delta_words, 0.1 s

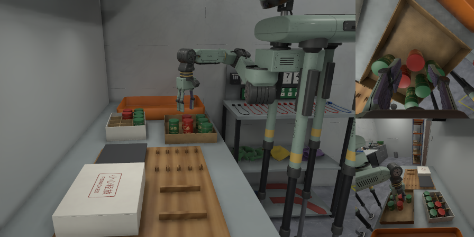R 39 321 1220, 0 100 1, 79 0 61, 57. Base. Camera 440, 0 30 95, 100 1 0

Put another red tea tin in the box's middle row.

R right 1 down 8 near 1 tipaway 0 B500500500
